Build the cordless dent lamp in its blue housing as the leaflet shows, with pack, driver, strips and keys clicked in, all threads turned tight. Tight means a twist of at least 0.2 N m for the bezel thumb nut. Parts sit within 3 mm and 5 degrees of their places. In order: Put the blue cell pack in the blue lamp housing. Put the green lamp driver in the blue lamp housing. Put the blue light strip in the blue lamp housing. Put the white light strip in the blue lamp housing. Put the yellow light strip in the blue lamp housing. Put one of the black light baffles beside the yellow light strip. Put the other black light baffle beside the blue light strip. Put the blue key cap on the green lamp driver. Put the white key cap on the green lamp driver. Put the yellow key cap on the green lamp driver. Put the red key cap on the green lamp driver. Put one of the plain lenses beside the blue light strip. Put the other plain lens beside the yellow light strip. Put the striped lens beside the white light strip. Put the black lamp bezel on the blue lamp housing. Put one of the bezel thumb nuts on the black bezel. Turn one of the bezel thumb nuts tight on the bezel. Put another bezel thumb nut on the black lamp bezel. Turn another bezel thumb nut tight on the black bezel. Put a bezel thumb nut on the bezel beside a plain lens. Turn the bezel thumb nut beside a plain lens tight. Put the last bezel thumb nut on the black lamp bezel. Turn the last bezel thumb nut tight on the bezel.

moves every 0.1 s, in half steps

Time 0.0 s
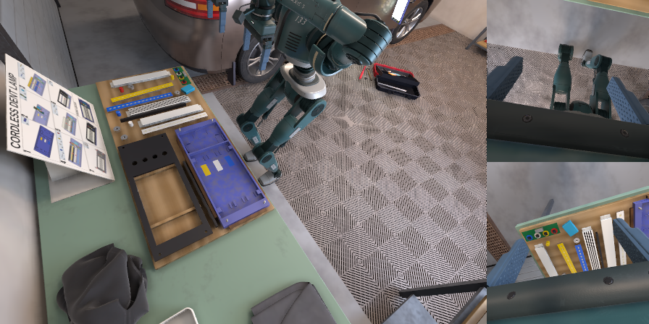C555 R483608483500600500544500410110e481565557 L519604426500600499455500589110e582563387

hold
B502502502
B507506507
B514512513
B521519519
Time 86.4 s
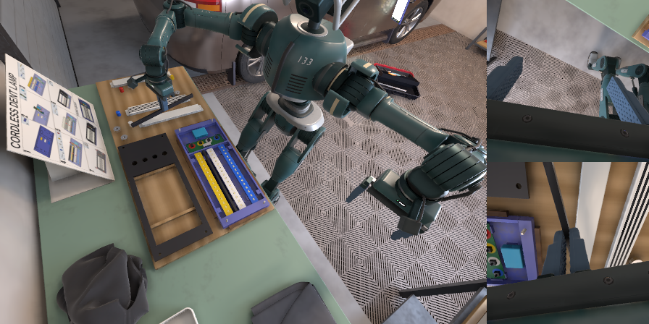C555 R441661415500600500425500566007e443606490 L590619298500600499430500571110e647597334

R574500440500462500500
R574500440500462500500
R573500439500462500500
R573500439498462499500
R573500439498462499500
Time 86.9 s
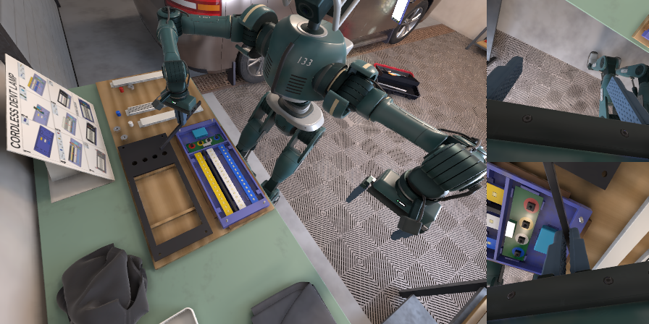C555 R459661400500600500408500539007e442606471 L590619298500600499430500571110e646598334

R573500439500462500500
R573500439500462500500e517494419
R574500440498462499500
R574498440498462499500
R574500440500462500500
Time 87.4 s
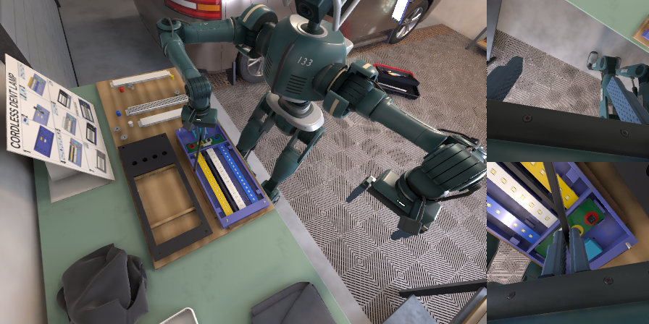C555 R479661383500600500400500504007e447606449 L590619298500600499430500571110e646598334

R572500441500462500500
R572500441500462500500
R574500440498462499500
R574500440498462499500
R571506442498464499500
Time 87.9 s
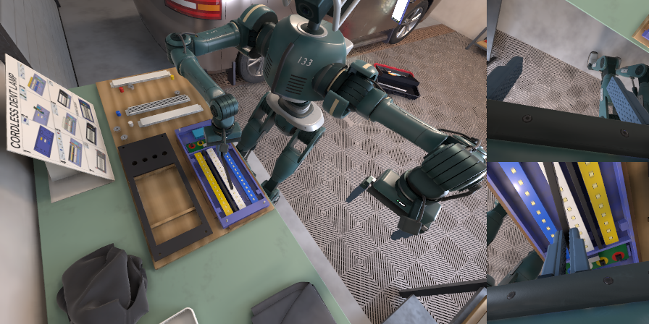C555 R500661365500600500406500465007e459606428 L590619298500600499430500571110e646598333

R553524455500470500500
R535544470500480500500
R517546484
R506538494498498499500
R500524500
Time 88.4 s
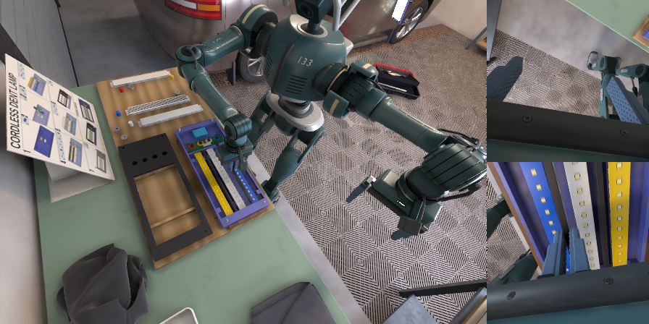C555 R509671358501600500413501451007e467611420 L590619298500600499430500571110e646598333

hold
R500502500
hold
hold
hold
R498500499494500501500
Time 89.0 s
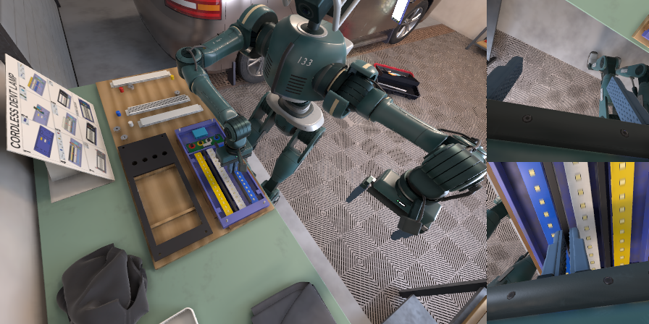C555 R509672358501600500413501451007e467612420 L590619298500600499430500571110e646598334

R499504497492500502500
R498508499491500506500
R500510500493500507500
R497508501492500509500
R498504503494500510500
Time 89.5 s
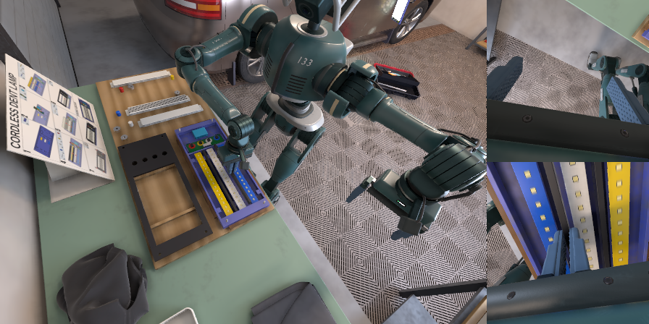C555 R508674358494600492413491451007e466611421 L590619298500600499430500571110e646598334

R498506503497500512500
R500508500499500513500
R500514500500500512500
R501514498499500509500
R503512499
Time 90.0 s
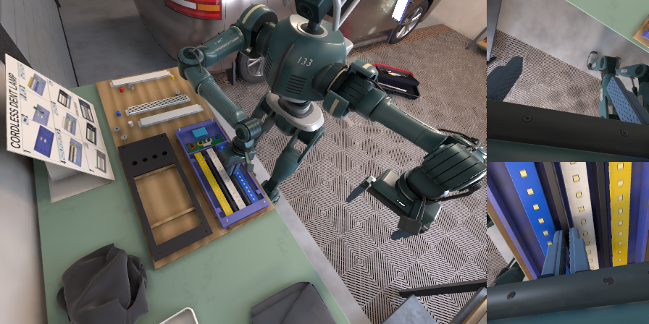C555 R508677358485598491415482451007e468611419 L590619298500600499430500571110e646598334

R502506501499500502500
R503502502
R503502502
R503502502503500495500
R502500501506500490500
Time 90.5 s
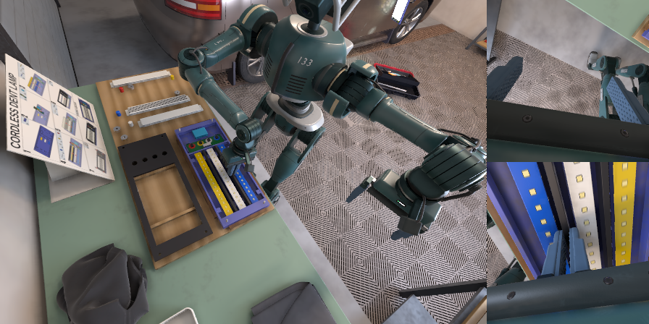C555 R509678358485598491414483451007e469611419 L590619298500600499430500571110e646598334

R502500501510500483500
R500502500511500479500
R498504499509500482500
R498504499507500488500
R498504499
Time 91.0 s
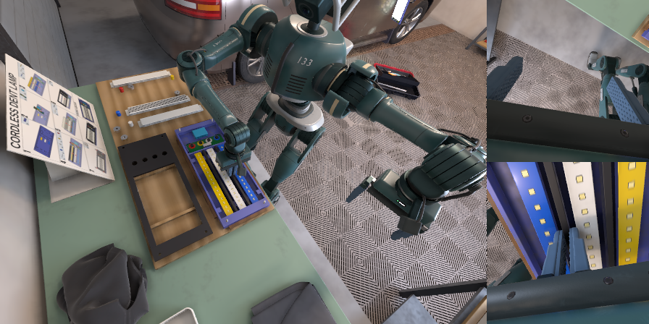C555 R509678358501600500413501450007e467615420 L590619298500600499430500571110e646598334

hold
hold
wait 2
R500500500500500500511
hold
hold
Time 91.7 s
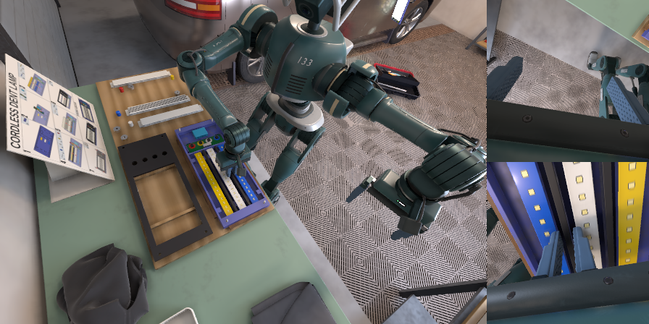C555 R509679358501600500413501450018e467615420 L590619298500600499430500571110e646598334

hold
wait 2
R500484500
R500464500
R497446501
R492438505
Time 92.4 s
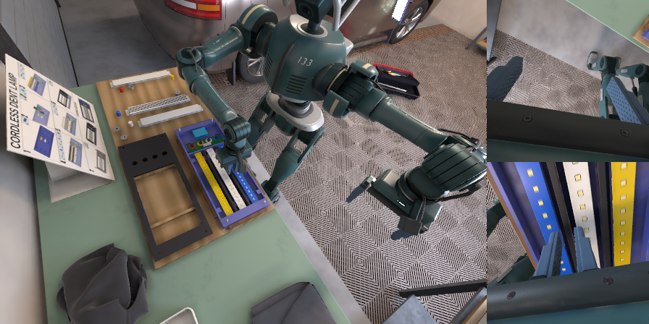C555 R509672358501600500413500450018e467611420 L590619298500600499430500571110e646598334

R469446516500496500500
R442462530500494500500
R418480541500490500500
R406494550500488500503
R400500551500488500500
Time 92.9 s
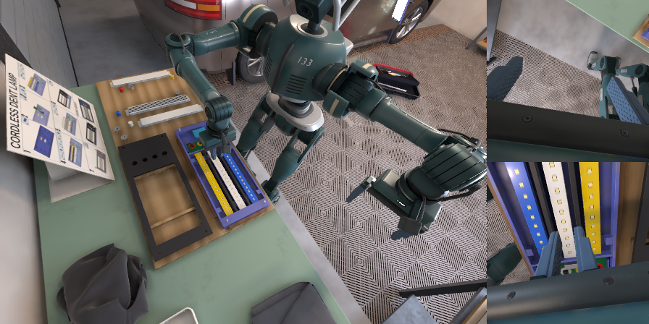C555 R495663365500600499416500445018e456607433 L590619298500600499430500571110e646598334

R400500551503488499500
R400500551503488499500
R400500551500488500500
R399500553500488500500
R399500553502488501500
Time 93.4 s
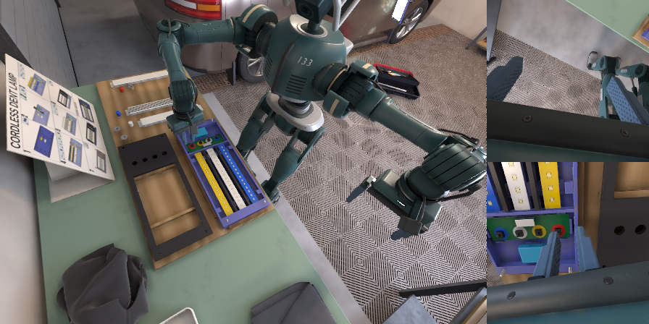C555 R465663381501600500424500435021e445607454 L590619298500600499430500571110e646598334

R400500551502488501500
R400500551500488500503
R400500551500488500500e489492559
R400500551500488500500
R400500551500486500500
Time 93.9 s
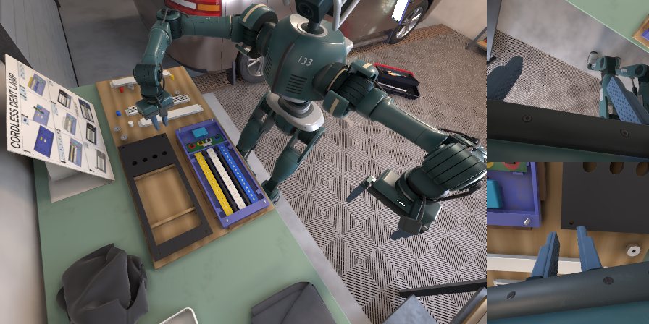C555 R438663396501600500432501427024e442606470 L590619298500600499430500571110e647597334

R400500551500486500500
R400500551499488502500
R400500551501488503500
R400500551502488501500
R400500551500488500500
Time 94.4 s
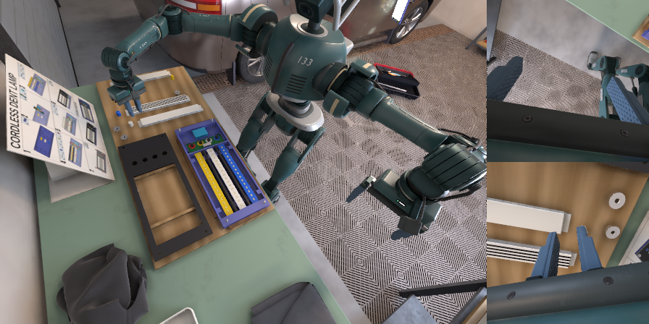C555 R411663410501600500441501419024e442606478 L590619298500600499430500571110e647598334

R400500551499488502500
R404504549499488502500
R425522538500490500500
R448542527502492501500
R471546513
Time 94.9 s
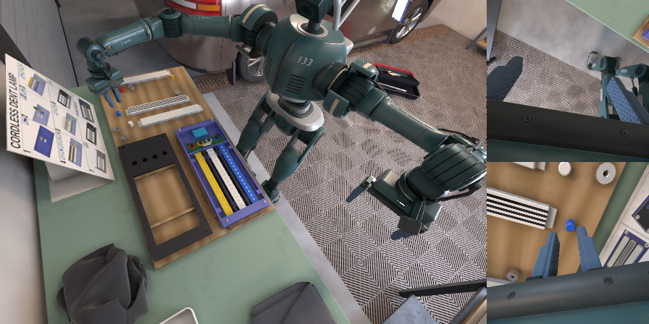C555 R390666421501600500448501414024e442608475 L590619298500600499430500571110e647598334

R491540504
R498524499
R500510500
hold
hold
hold
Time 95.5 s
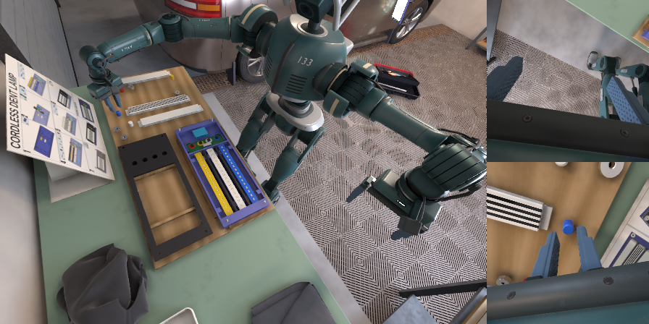C555 R388673422500600501449501414024e442611473 L590619298500600499430500571110e647598334

R500512500
R500526500
R500532500
R500528500
R501520498
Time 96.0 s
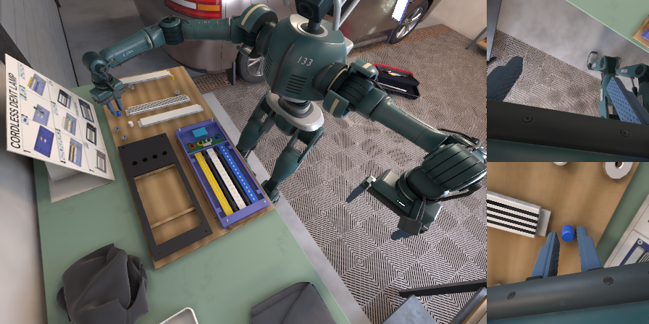C555 R388679423500600501449501414024e442613473 L590619298500600499430500571110e647598334

R500510500
R500504500
hold
R500500500500500500476
hold
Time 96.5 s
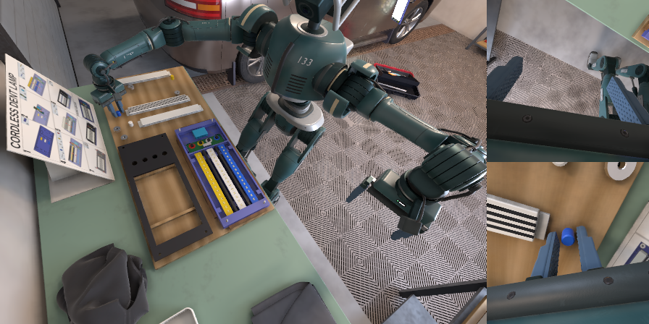C555 R388681422500600501449501414021e443614472 L590619298500600499430500571110e647598334

hold
hold
hold
hold
R500484500
R500466500
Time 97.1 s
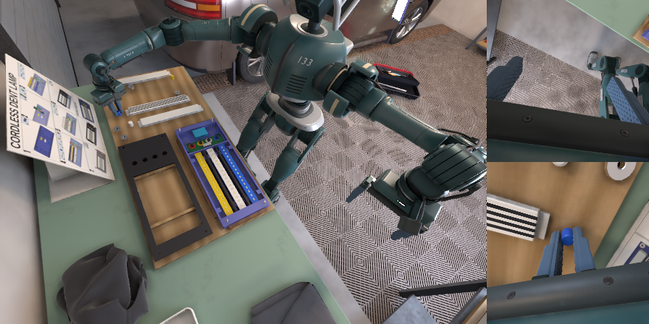C555 R388680422500600501449501414015e442613473 L590619298500600499430500571110e647598334

R500448500
R504438498
R521436496
R544446494
R574468487
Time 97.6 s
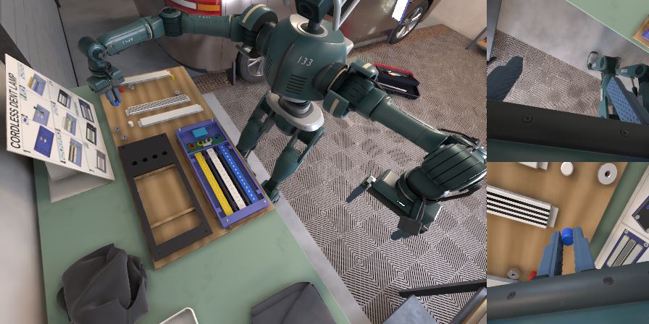C555 R393664421500600500449500414015e442607478 L590619298500600499430500571110e647598334

R596488482e501488548
R609498480
R611502479
R610502478
R609502480
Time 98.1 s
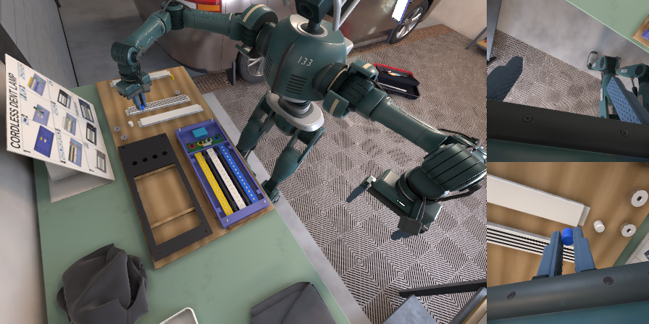C555 R418663416499600500449500414015e443606487 L590619298500600499430500571110e646598334

R610502478
R611502479
R611502479
R610502478e497498475
R610502478e497494463
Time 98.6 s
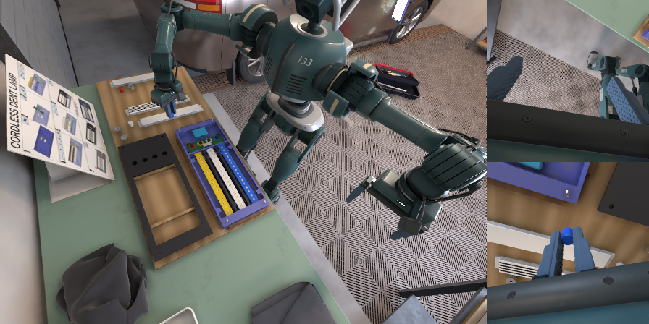C555 R450663410500600500449500414015e442606485 L590619298500600499430500571110e646598334

R610500478
R610500478
R610500478
R610502478
R604506480
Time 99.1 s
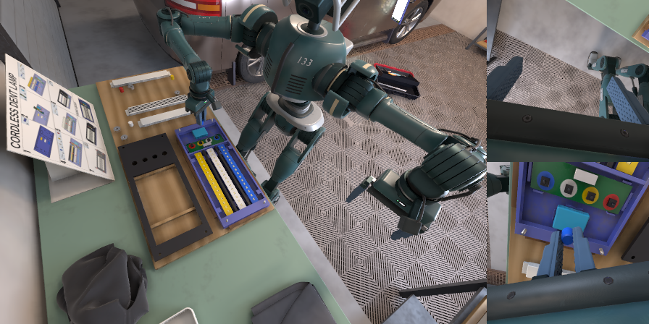C555 R480663404500600500449500414015e442606469 L590619298500600499430500571110e646598333

R582524485
R554542489
R526546495
R508540498
R500524500
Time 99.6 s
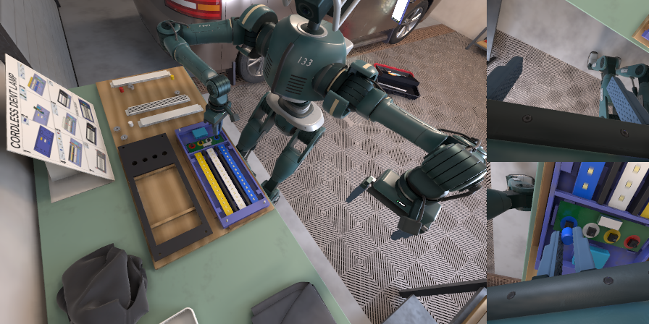C555 R493672401501600500449500414015e444612459 L590619298500600499430500571110e646598333

R500510500
hold
hold
hold
R497504501
R497508501
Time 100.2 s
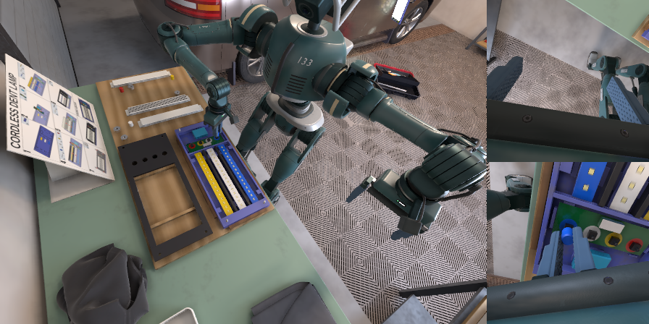C555 R493673401501600500449500414015e444612459 L590619298500600499430500571110e646598334

R500510500
R500508500
R500506500
R500506500
R500512500
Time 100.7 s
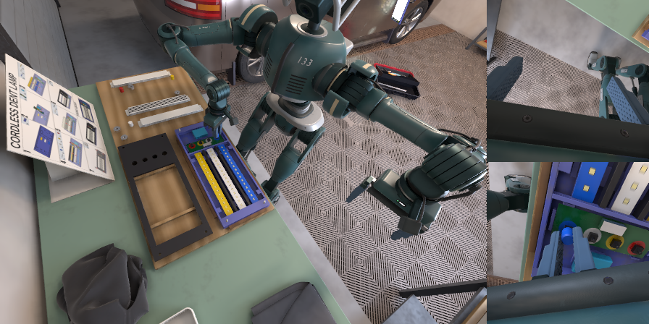C555 R492675401501600500449500414015e444613459 L590619298500600499430500571110e646598334

R500518500
R500520500
R499518502
R499512502
R499504502
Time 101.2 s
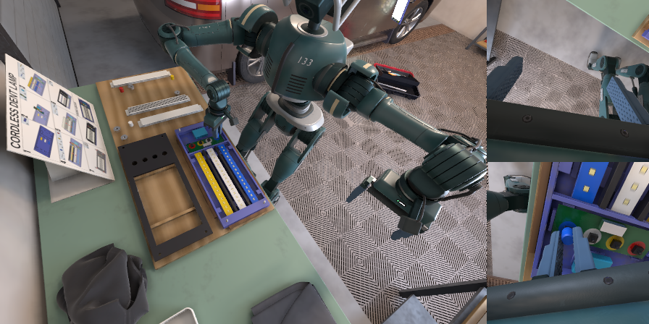C555 R492676401501600500449500414015e444614459 L590619298500600499430500571110e647598334

R499500502
R499498502
hold
hold
R500498500502500501511
hold
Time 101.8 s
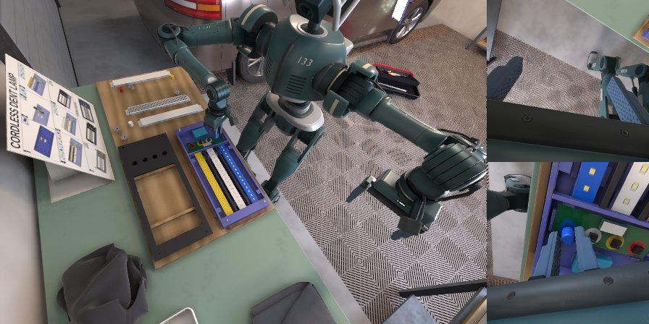C555 R492676401501600500449500414020e444614459 L590619298500600499430500571110e646598333

R500498500500500500500
hold
hold
hold
R500484500e497482501
R500468500e497478501
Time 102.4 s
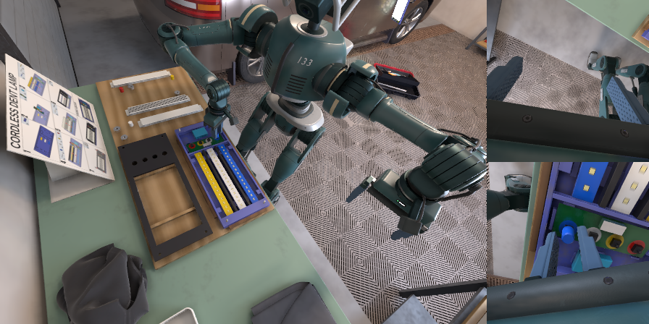C555 R492674401501600500449500414026e444612459 L590619298500600499430500571110e646598334

R490454501e496474507
R477452502
R447466505
R419486506
R400498509
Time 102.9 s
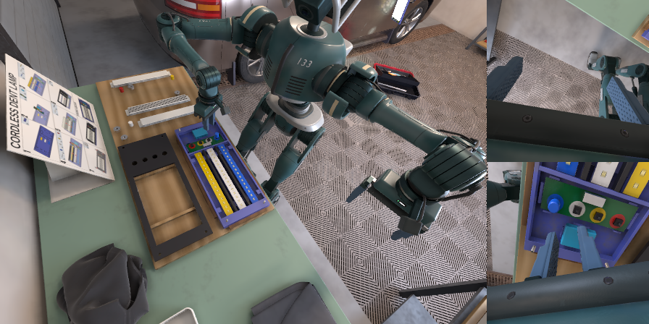C555 R482665402500600500449500414026e443607466 L590619298500600499430500571110e646598333

R396500509
R396500509
R394500508
R393500509e500492531
R393500509
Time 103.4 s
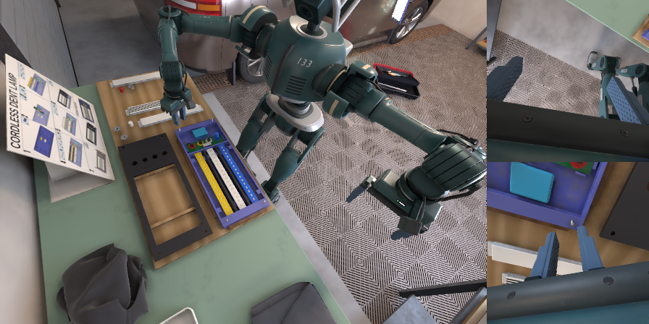C555 R456665405501600500449501414026e442607479 L590619298500600499430500571110e646598333

R393500509
R394500508
R394500508
R394500508
R394500508
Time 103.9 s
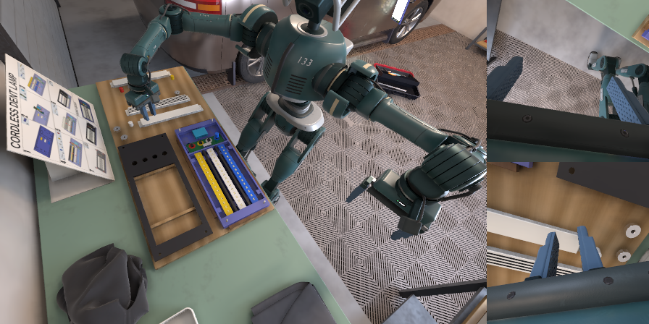C555 R424665408501600500449501414026e442606480 L590619298500600499430500571110e647598334

R399502508
R416516507
R437530503499500502500
R465538500
R488536500
